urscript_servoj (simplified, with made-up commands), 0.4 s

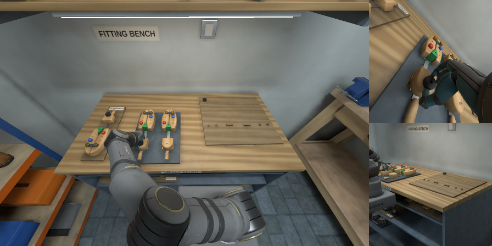R joints -105 47 -60 92 5 48 70, 365 384 56, 0 -1 -100, 98 -22 0, 24, tips 13 14 90, 14 64 92, 5 37 56. Torso joints 475. Base. Head 0 49. Camera 16 160 623, 65 0 -76, 0 -100 0
servoj([-1.8401, 0.8159, -1.0407, 1.6010, 0.0922, 0.8343, 1.2186])
rq_move(179)
set_thumb([0.013, 0.014, 0.090])
set_index([0.014, 0.064, 0.092])
set_middle([0.005, 0.037, 0.056])
set_torso([0.475])
set_base([0.000, 0.000, 0.0000])
set_head([0.0010, 0.8621])

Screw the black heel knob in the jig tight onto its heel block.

servoj([-1.4454, 0.4138, -0.5806, 1.8809, 0.0399, 0.3006, 0.3181])
rq_move(185)
set_thumb([0.014, 0.015, 0.090])
set_middle([0.005, 0.036, 0.063])
set_base([0.000, 0.000, 0.0002])
